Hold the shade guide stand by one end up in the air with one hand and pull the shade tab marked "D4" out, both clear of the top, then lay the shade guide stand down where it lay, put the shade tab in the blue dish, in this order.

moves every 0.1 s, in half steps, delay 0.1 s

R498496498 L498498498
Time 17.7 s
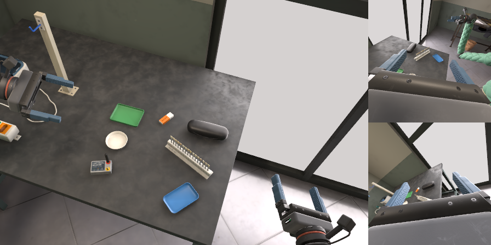C554 R578675334501517599592540492110e580783238 L428668389596527493491505401110e301746353

R496498499 L502498496494498503500
R494498501500498498500 L509502495483496508500
R489500505499494494500 L519504492470494514500
R485502506499492492500 L531510492455490520500
R480506512497490490500 L537512491449484524500
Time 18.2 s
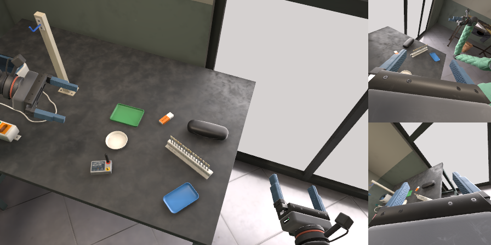C554 R576675335498518598593536495110e580783238 L432670387593535490497482402110e302740355

R476508515498488488500 L538512489448482526500
R471508518498486486500 L536510488446480527500
R469510520498482484500 L536510488448478528500
R467512520498482482500 L536512490450476528500
R467512520498482482460 L536512488452474528460
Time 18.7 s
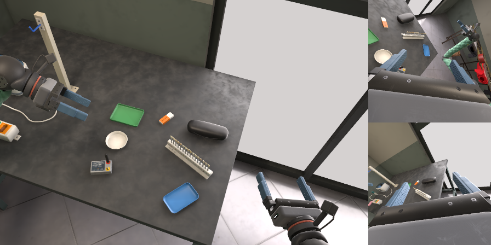C554 R569679341487521597597523508110e581781237 L443674385584552486525440424110e307726361

R467510520500482484460 L538512489454474530460
R465510520500480484460 L542512489454470530460
R467512520500480482460 L544516490456468531460
R467510522500480482460 L548518490456466531460
R467512522502480484460 L554520491458466531500
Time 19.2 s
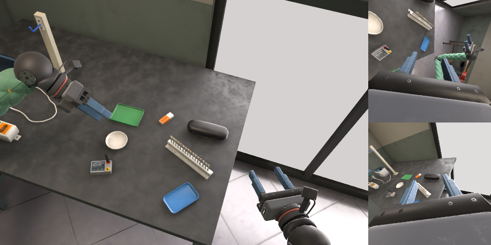C554 R560683348474525593597507525043e583779237 L456679383571568482560428466041e316712367

R467512520502482484500 L560522492461464533500e566464521
R467512520502482484500 L572528491466464532500e576468520
R467512520504480484500 L584536491468464528500
R467514520504480484500e498502518 L592542494472466527500
R467512520504480484500e499500520 L593544496477470525500
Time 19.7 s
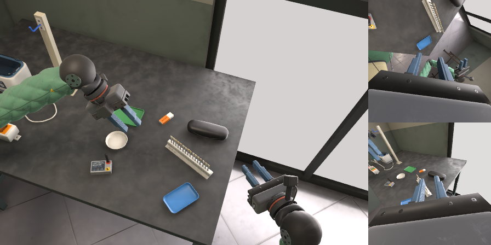C554 R551688355460528588589490544024e583779240 L480690381555581478584448515040e337703372

R467510520504480482500e500498518 L598544494479470523500
R467510518506480485500 L598544494481470522500
R467512518506480485500 L595544496483470520500
R469514518506480485500 L593544496483470520500
R469514520506480487500 L593548496483470522500
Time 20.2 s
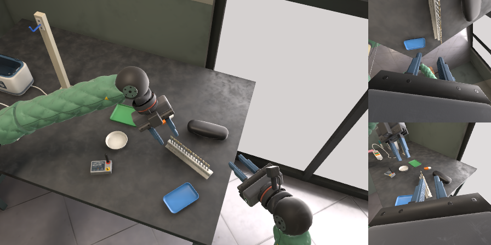C554 R544692360450530581578476557024e583777244 L504701380544587477584469544040e363697373

R471516518506480487500 L591554496485470522500
R476514517506482489500 L583562495487468523500
R476510513505484491500 L575572494487468523500
R481508510505488491500 L561570494489470521500
R485506508505490493500 L543558493492476517500
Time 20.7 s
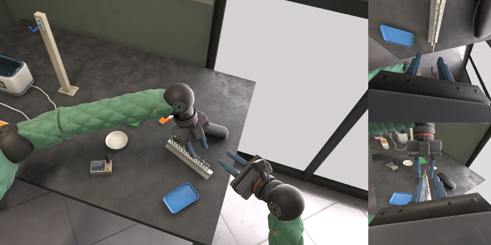C554 R538697365441532574566466567024e582777248 L526720379531592475572494569040e387696369

R487504506504492497500 L527540495495484509500
R489502505502494496500 L512520498498492504500
R492500503502496496500 L504506499500496502500
hold
hold
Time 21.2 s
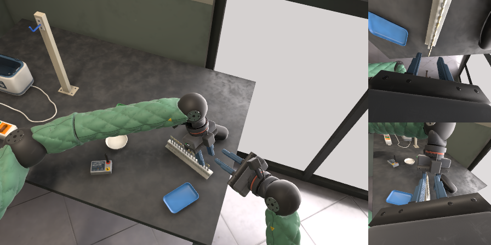C554 R536698366438532572561462569024e581778250 L530726379528593475566500575040e393697368

hold
L498498498
R496496498
R494494497 L496494498
R496492498
hold
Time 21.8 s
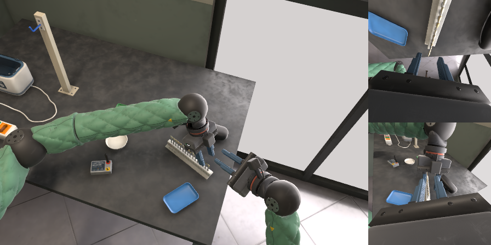C554 R536698366438532572561462569024e581778250 L530726379528593475566500575040e392697368

hold
hold
L496510498
L496526498
R496496498 L496544499
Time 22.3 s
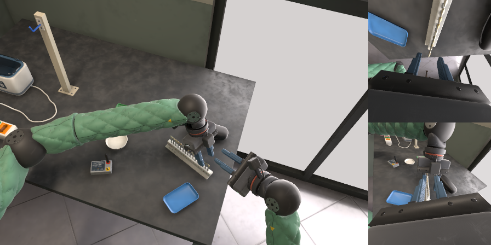C554 R536697366438532572561462569024e581778250 L530729379528593475566500575040e392699368

L496556499
L496556498
L496546498
L498534498
L498524498
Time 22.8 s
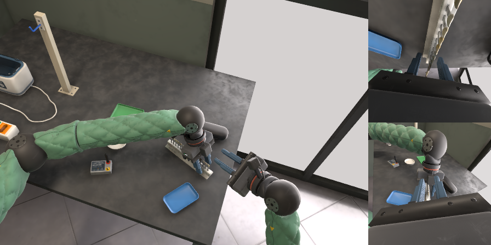C554 R536697366438532572561462569024e581778250 L530743379528593475566500575040e391706368

L498512498
L498502498
L498498498
L498498498500500500460
hold
hold
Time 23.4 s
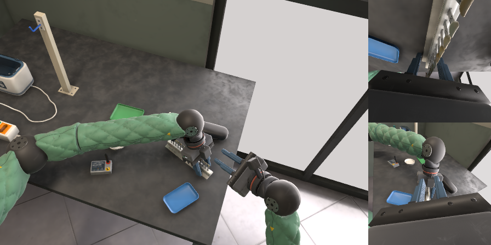C554 R536697366438532572561462569024e581778250 L530745379528593475566500575040e391708368

hold
hold
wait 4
L498496500
L498494500
hold
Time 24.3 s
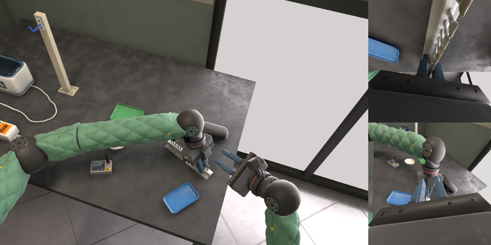C554 R536697366438532572561462569024e581778250 L530745379528593475566500575012e391707368

hold
hold
L498484498
L498470498
L496450498501502492500e506500499
Re495506505 L496432498502502482500e488504502
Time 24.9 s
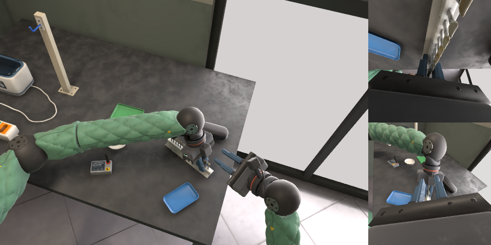C554 R536697366438532572561462569024e581777250 L530737379532591475567497575012e390706368

L494418499502504470500
L494410499503506460500
L494406499504506454500
L496414498506506456500
L496432498505504464500
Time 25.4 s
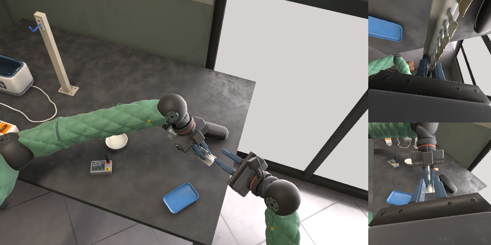C554 R536697366438532572561462569024e581778250 L529717379559577476565472571012e377709371

L496452498503502476500
L496468498502500484500
L498482498503500492500
R498496498
L498494498
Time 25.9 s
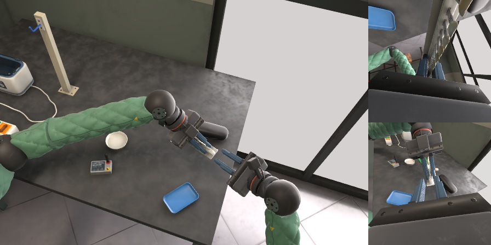C554 R536697366438532572561462569024e581778250 L529710379568569477561463570012e373712371

hold
hold
R487502510
R475510523
R465516534500500502500 L496496499
R463518538
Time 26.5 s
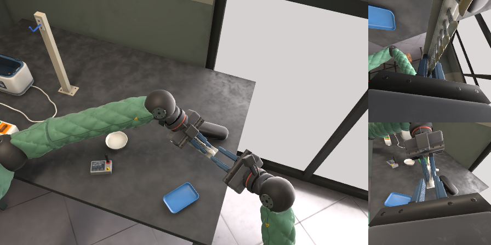C554 R532700371438531572561463570024e579779253 L529710379568569477561463570012e373712371

R468512532
R477506521
R489502511
L499496496
hold
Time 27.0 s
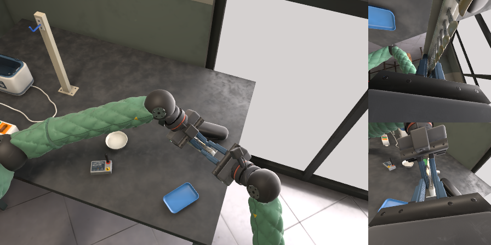C554 R527703377438531572562463570024e578780257 L529710379568569477561463570012e373712371

R498496498502500500476 L498496498
hold
R496496498500500500500
hold
hold
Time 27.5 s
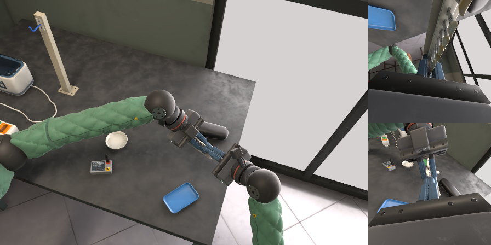C554 R527703377438531572562463569000e577780257 L529710379568569477562463569012e373712371

L498496500
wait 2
R492488497
R488480496e494498517
R484474496
R484472496
R494468485
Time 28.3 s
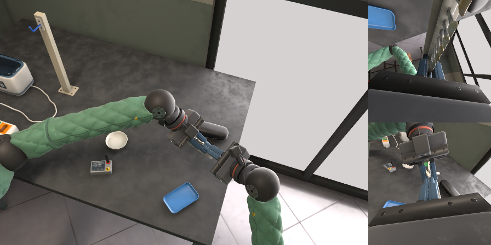C554 R525699377438531572562463569000e578778260 L529710379568569477561463570012e373712371

R503464476
R508468473
R509476477
R506486487
hold
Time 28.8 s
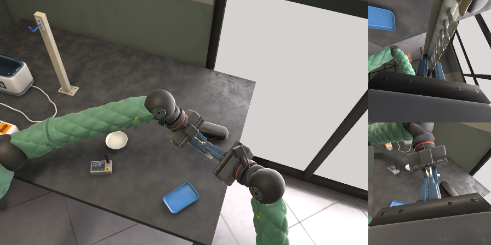C554 R527692371438531572562463569000e581775259 L529710379568569477561463570012e373712371

hold
L498512498499500506500
L501530496496500516500
L502556496494498531500
L502578498494494544500
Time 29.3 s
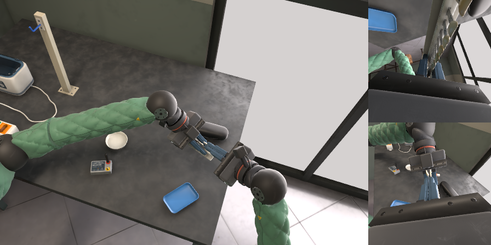C554 R527692371438531572562463569000e581775259 L529715378563574475564469571012e377710371

R498496498 L502592498496494550500
R496498498500500498500 L500592500498494550500
R491506493499498490500 L498578500499496536500
R482516486501496478500 L498564498499496522500
R467530476501492460500e524472485 L496544499
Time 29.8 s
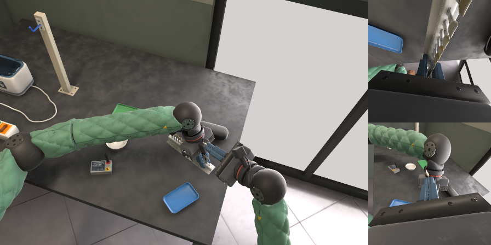C554 R526694371439534571559460570000e582773258 L530739379531592474567498574012e390706368

R458542466499486445500e534456484 L498526498502500502500
R457550462498482441500e536446487 L498510498
R460550463496480441500e533444492 L498502498500500500528
R462552465493476443500
R466556467491474442500
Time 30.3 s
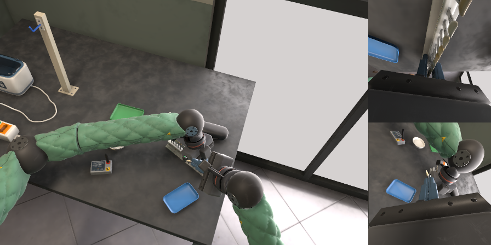C554 R514709361455566560516440578000e592758255 L530745379528592475566500575039e391708368

R472560470489470446500
R475562473487468446500 L498496498
R481566477484466450500e500478530
R486564480484466454500e505472523 L498494498
R490558483483468459500e512458516 L498478498
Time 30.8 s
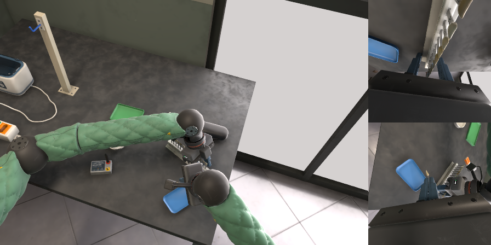C554 R509725356476587543470452582000e595747260 L530745379529592474566500575040e391708368

R494546485484474466500e515454512 L498454498
R495528489490484481500e507468507 L498426498
R497514494495490489500e506478501 L494404499
R497502496e502488500 L471406502
R496498498 L444414509
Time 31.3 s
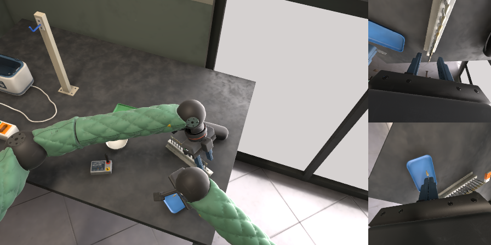C554 R508735353490595531446469578000e598738262 L529728379529592475566500575040e390698368

R496496499500500500500 L419438516
L409454516e434498514
Re498506500 L424466514e446506509
L449478507
L476492501
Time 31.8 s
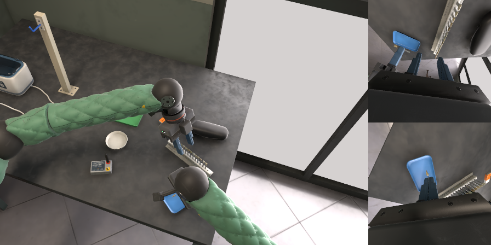C554 R508735353490595531446469578000e598738262 L510715383529592475566500575040e373695372

hold
R498498498
hold
hold
hold
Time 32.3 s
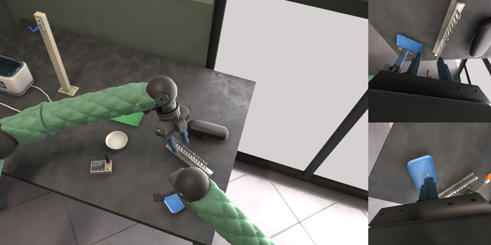C554 R508735353490595531446469578000e598738262 L508714383529592475566500575040e372694372

R498506498
R496516498 L498496498
R496526498498500500500
R496534498
R498530498
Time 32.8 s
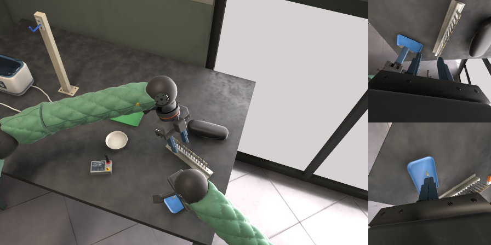C554 R508740353490595530446470579000e598740260 L508714383529592474566500575040e372694372

R498518498
R498508498
hold
hold
hold
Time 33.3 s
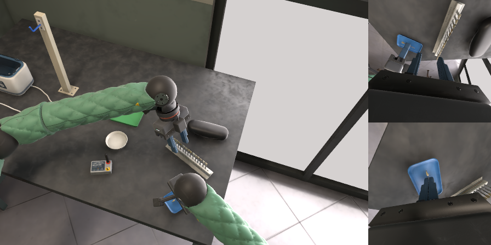C554 R508744353490595530446470579000e598741258 L508714383529592474566500575040e372694372

R498498498500500500514
hold
hold
hold
R498486500
R498470498
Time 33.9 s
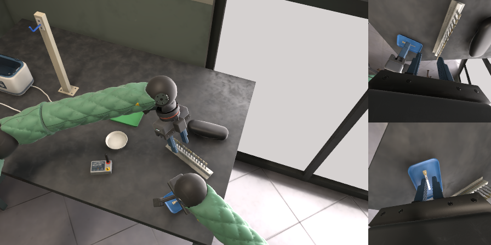C554 R508744353490595530446470579014e598740259 L508714383529592474566500575040e372694372

R499448494
R501426490
R502410486
R502400482
R502412482e501466522
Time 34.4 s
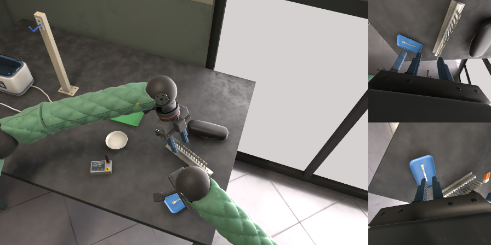C554 R509727351490595530446469579014e598733265 L508714383529592474566500575040e372694372

R502434486e505456511
R501462492e511464495
L498498498
R498494498
hold
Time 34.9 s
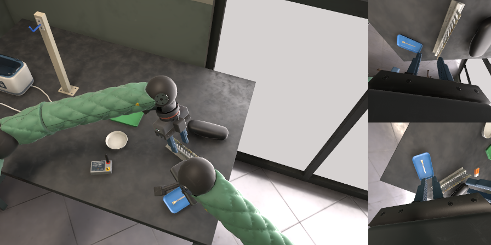C554 R509715348490595530446470579014e600726266 L508714383529592474566500575040e372694372

hold
hold
hold
hold
hold
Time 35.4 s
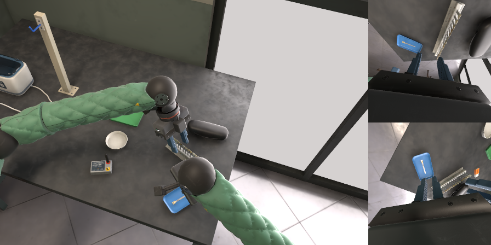C554 R509715348490595530446470579014e600726266 L508714383529592474566500575040e372694372

hold
hold
hold
hold
hold
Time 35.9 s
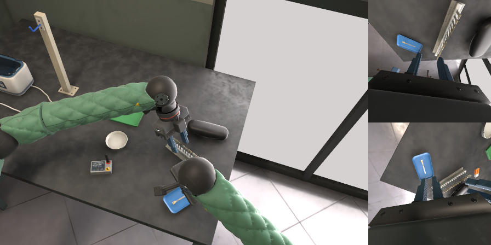C554 R509715348490595530446470579014e600726266 L508714383529592474566500575040e372694372

done
